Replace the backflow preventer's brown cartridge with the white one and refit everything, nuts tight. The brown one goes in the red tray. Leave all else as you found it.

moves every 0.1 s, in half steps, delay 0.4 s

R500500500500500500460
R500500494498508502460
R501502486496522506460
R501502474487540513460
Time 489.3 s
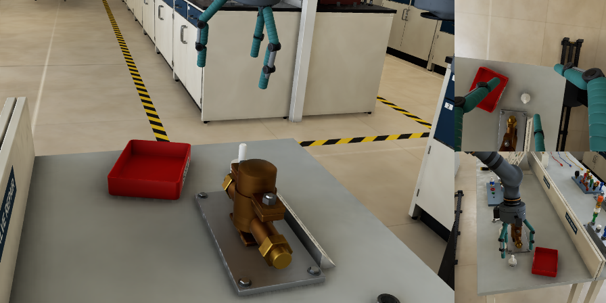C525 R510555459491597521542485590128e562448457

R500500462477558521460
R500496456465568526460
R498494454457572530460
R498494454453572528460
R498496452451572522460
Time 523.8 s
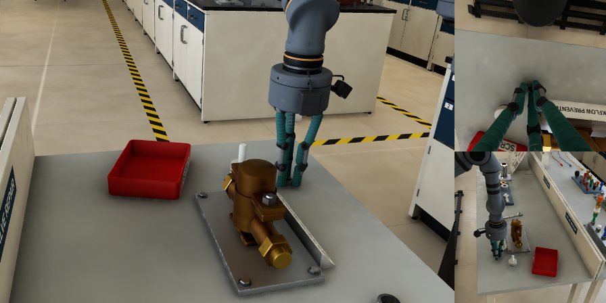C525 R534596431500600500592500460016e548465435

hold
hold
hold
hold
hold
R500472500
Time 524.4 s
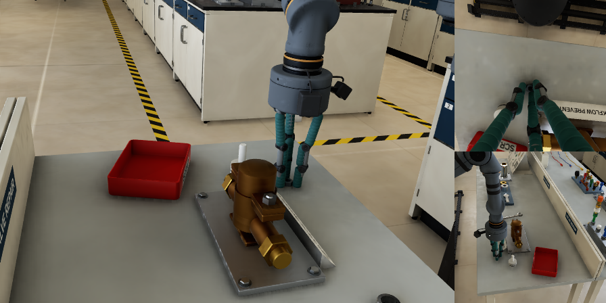C525 R534596431500600500592500460023e547465435

R498442496500502500500
R493426482498510508500
R490426465495520514500
R488438457491522520500
R486450455489522523500
R486454455487522525500
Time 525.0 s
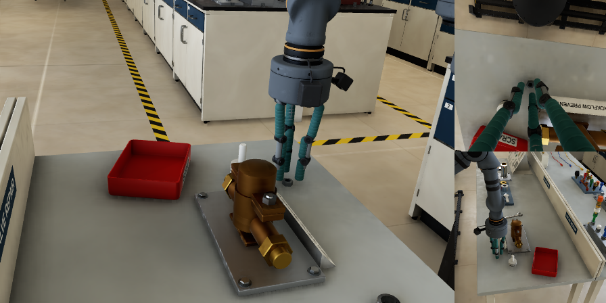C525 R534592431500600500592500460026e551460435

R484454453483522523500
R483452445483526515500
R481450439482530505500
R480456423484532499500
R480468419486534493500
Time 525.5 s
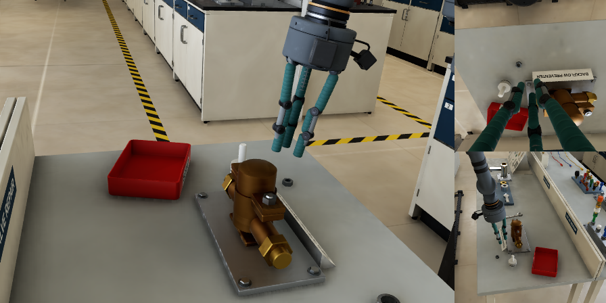C525 R530574420480598493581512442026e567448433

R482482423491532488500
R481494429495528482500
R483504439503526476500
R486508447509522474500
R488510447511522475500
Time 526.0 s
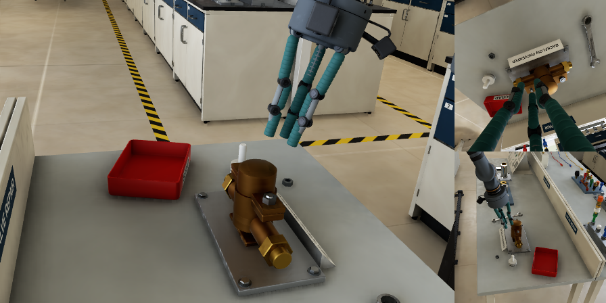C525 R526562402473595486561506421026e578444426

R488508449511522477500
R488506455509520484500
R490504461506516492500
R495500476502510496500
hold
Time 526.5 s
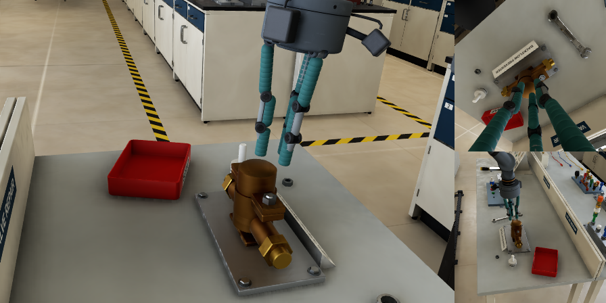C525 R522563386491599495540498409026e570454412

hold
hold
R500500500
R500504500500498502497
R500520500
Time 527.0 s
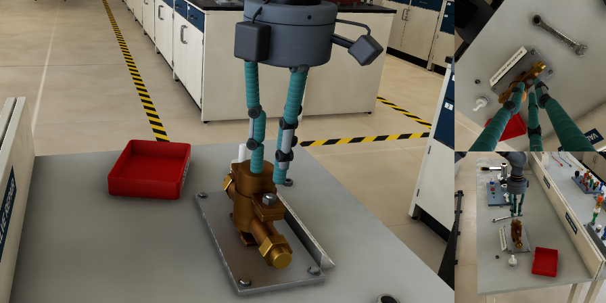C525 R520564378500600501529501404026e565463405

R500536500
R500538502
R500532500
R500524500
R502520500
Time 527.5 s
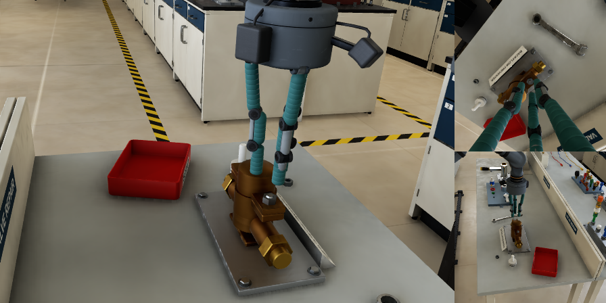C525 R520564378499600500530500404025e565463405

R500512500
hold
R500500500
R500500500500500500477
hold
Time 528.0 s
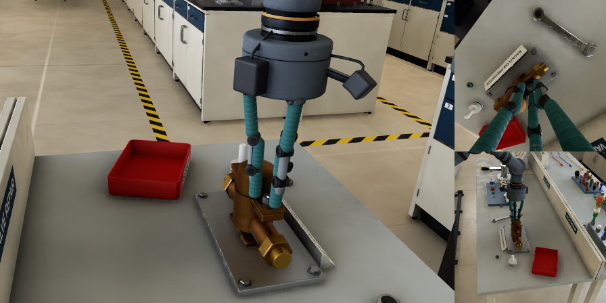C525 R520574378499600500530500404023e562467403

R500500500
hold
hold
hold
hold
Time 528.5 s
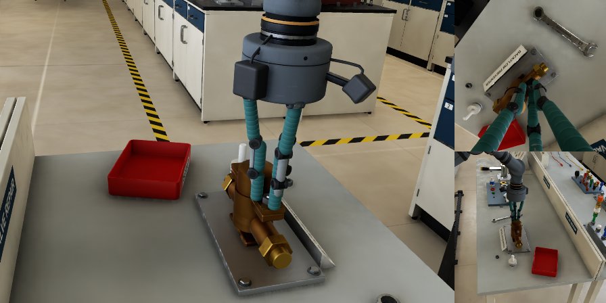C525 R520574378499600500530500404018e562467403

hold
hold
R500500500500484500500
R500500500500470500500
R500500500500464500500
R500500500500462498500
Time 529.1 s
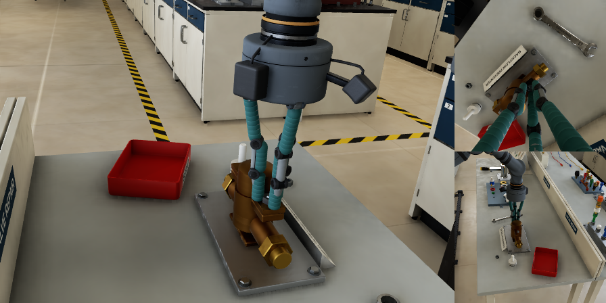C525 R520574378499600500530500405016e562467403

R500500500500462498500
R500500500500464500500
R500500500500464500500
R500500500500468500500
R500500500500480500500
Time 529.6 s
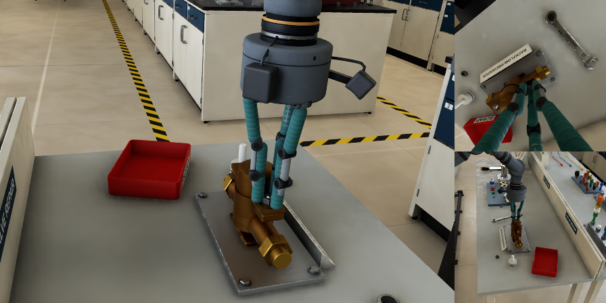C525 R520574378500600500552500414016e562467404

hold
hold
R500500500500500500510
R500500500500500500504
R500498500
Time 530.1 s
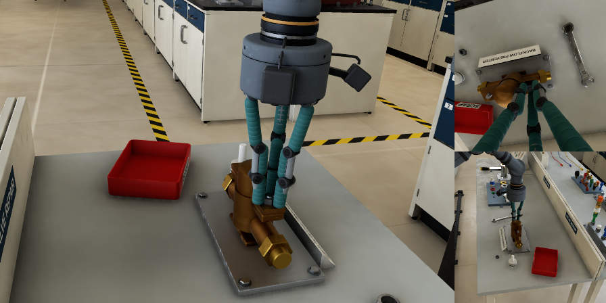C525 R520574378500600500574500433016e561467404

R500494500500500500497
R500490500
R500490500
R500494500
hold
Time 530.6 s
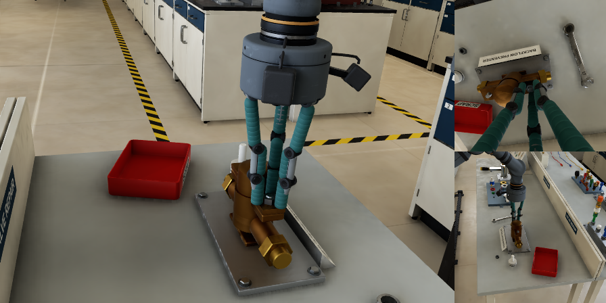C525 R520574378500600500575500433020e561466404

hold
R500500500500500500494
hold
hold
hold
R500504500
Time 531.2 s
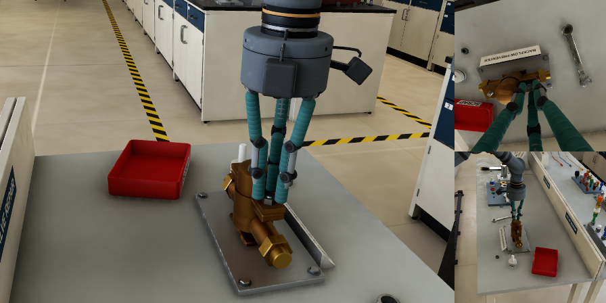C525 R520572378500600500575500433018e562465405

R500510500
R500512500500476500500
R500512500500434500500
R500512500502404498500
R500512500502392498500
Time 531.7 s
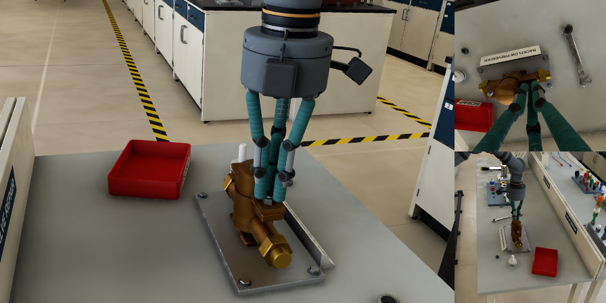C525 R520572378500600500575500433012e562466405

R500512500500392498500
R500512500500392498500
R500512500502390500500
R500512500502390500500
R500512500502390500500
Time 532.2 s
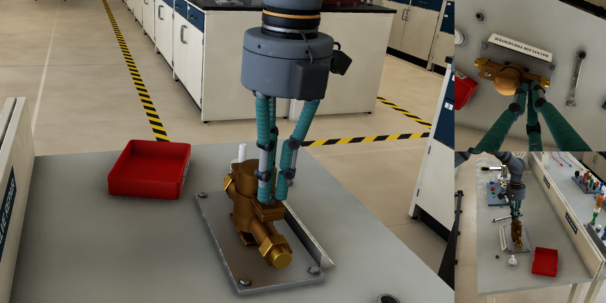C525 R520572378499600500599501488012e561466406

R500512500500392498500
R500512500500392498500
R500512500502390500500
R500512500502414500500
R500512500500458498500
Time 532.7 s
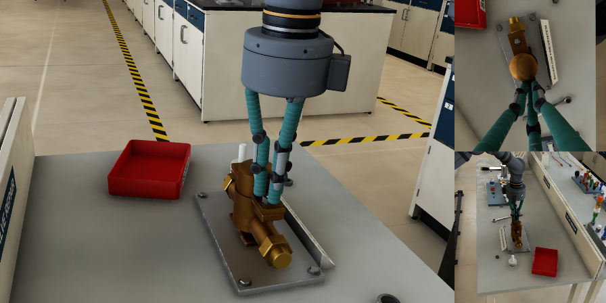C525 R520572378499600500563501577012e559466408

R500512500500488498500
hold
hold
R500506500
R500498500500508500500
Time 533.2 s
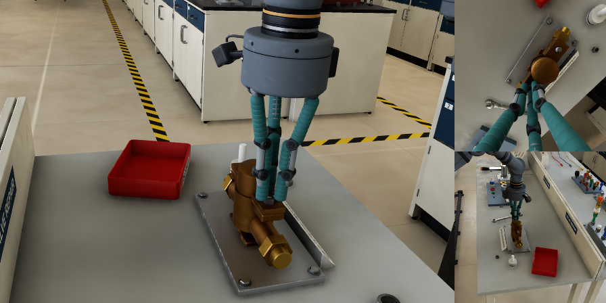C525 R520572378500600499490500600012e559466409

R500498500500546500500e506494490
R500498500500586500500
R502498498500606500500
R500500500500610500500
R500500502500610500500
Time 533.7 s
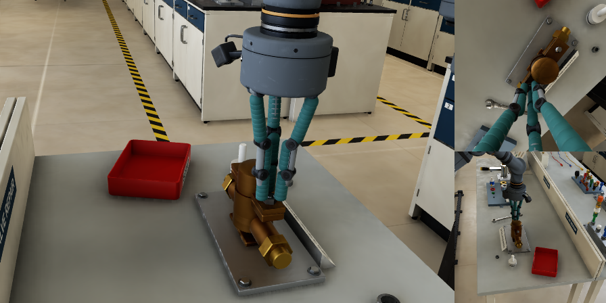C525 R520572378500600500492500600012e559466409

R500500500500612500500
R500500498500612500500
R500500498500610500500
R500500500502610500500
R500500500500610500500
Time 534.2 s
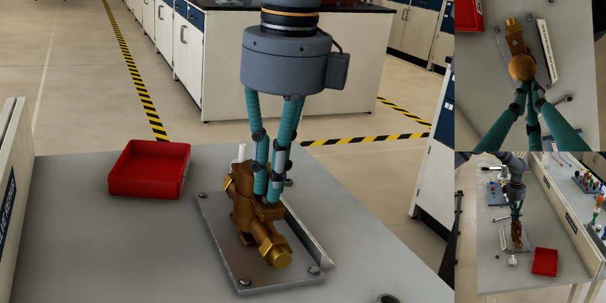C525 R520572378500600499581500559012e560465407

R500500500500610500500
R500500500500610500500
R500500500500610500500
R500502500500610502500
R500500500500610502500
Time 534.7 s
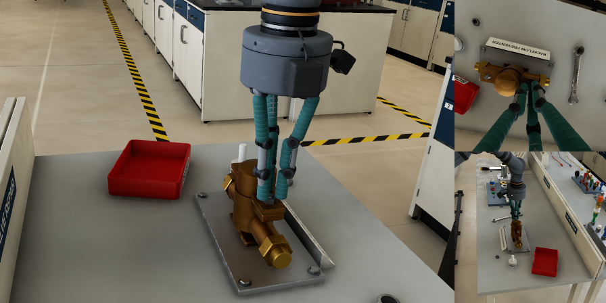C525 R520572378500600500596500470012e561465405

R502500500500612500500
R500500500500612500500
R498500500500610500500
R500500500500610500500
R502500500500610500500
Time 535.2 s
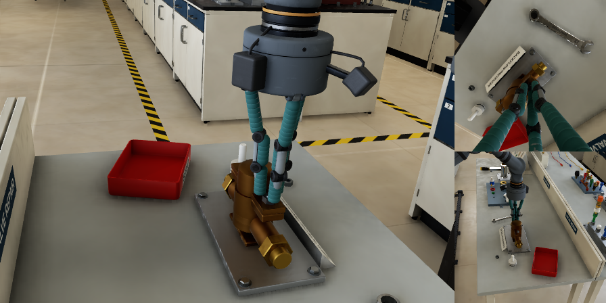C525 R520572378500600500514500401012e563466404

R500500500502610502500
R500500500502610502500
R500502500500610500500
R500500500500610500500
R500500500500612500500e512514493
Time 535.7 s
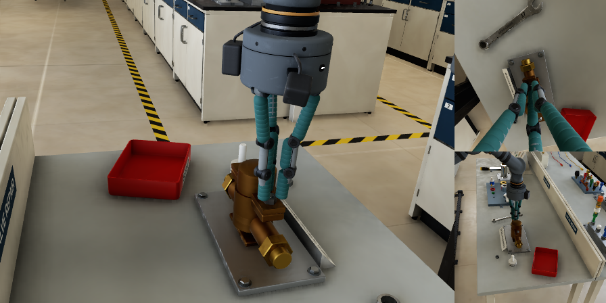C525 R520572378500600500422500437012e564467402

R500500498500610502500
R502500498500610502500
R498500500500602502500
R498500502500564500500
R500500500500524498500
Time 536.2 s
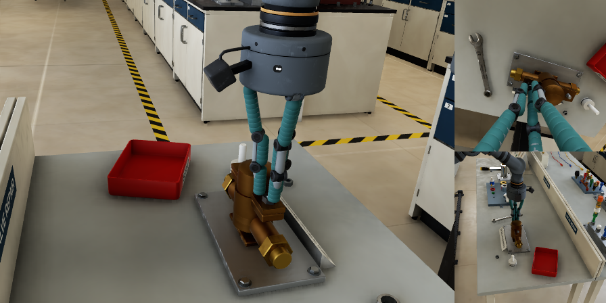C525 R520572378500600500403500524012e567470401

R500500500
hold
R500502500
R500508500
R500512500500492502500
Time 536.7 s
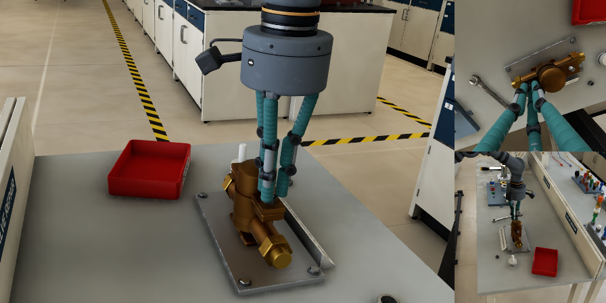C525 R520572378500600499442501582012e568471400

R500512500500454500500
R500512500502412498500
R500512500502390498500
R500512500500386500500
R500512500500386500500
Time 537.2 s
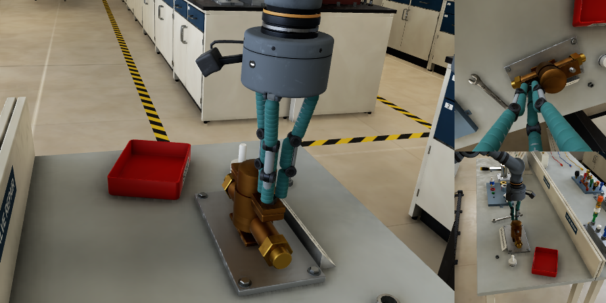C525 R520572378499600499437500578012e568472400

R500512500500386498500
R500512500502386498500
R500512500500386498500
R500512500500386498500
R500512500500386498500
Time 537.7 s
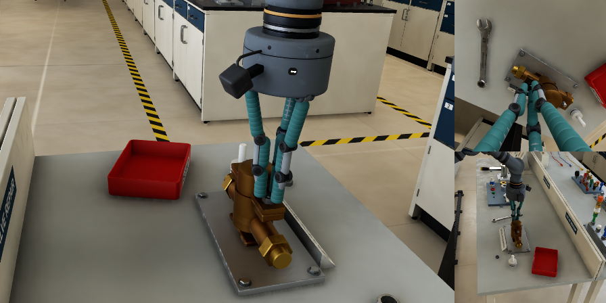C525 R521572378499600500401499489012e566469401

R500512500500384500500
R500512498500386500500
R500512498502386498500
R500512498502386498500
R500512498500386498500
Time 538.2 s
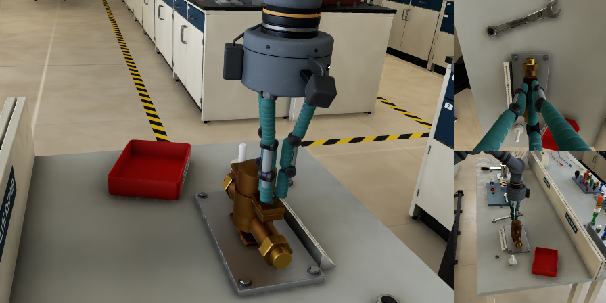C525 R520572378500600500460499409012e564467402

R500512498500386498500
R500512498502386498500
R500512498502386500500
R500512500500386500500
R500514500500386498500
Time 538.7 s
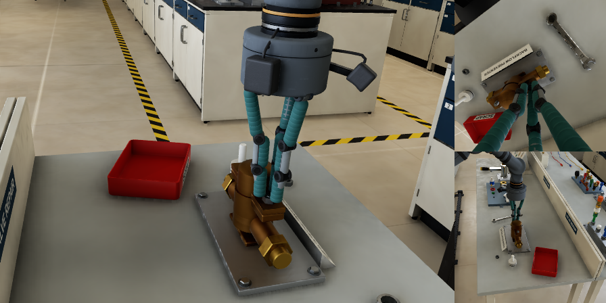C525 R520572378500600500559500419012e562466404

R500514500502386498500
R502514500502386498500
R502514500502386498500
R500514500500386498500
R500514500500386498500
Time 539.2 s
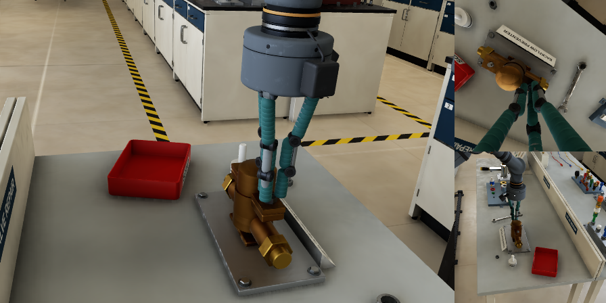C525 R520572378499600499600501500012e560465406

R500514500502386500500
R500514500502386500500
R500514500502392500500e498504498
R500514500500432498500e498504496
R500514500500474498500
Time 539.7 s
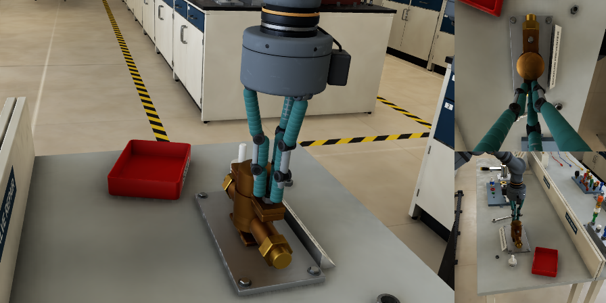C525 R520572378500600499541501591012e559466408

hold
hold
R500506500502500500500
R500498500502508500500
R500498500500544500500
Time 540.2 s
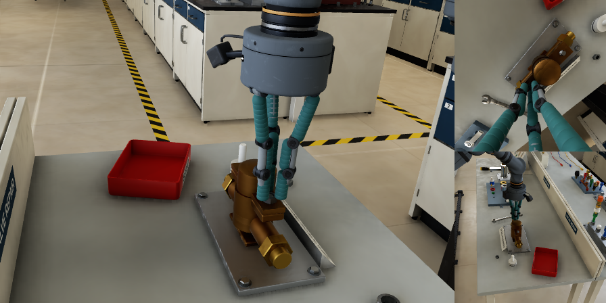C525 R520572378500600499480501598012e559466409

R500498502500582500500
R502498502500600500500
R500500500500604500500
R500500498500606500500
R500500498500606500500
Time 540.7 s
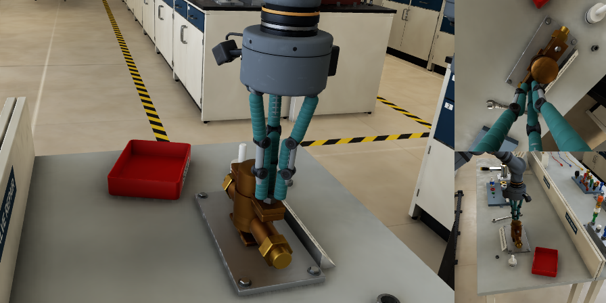C525 R520572378500600500502500600012e559465408

R500500500500604502500
R500500500500604502500
R500500500500606500500
R500500500500606500500
R500502500500604500500
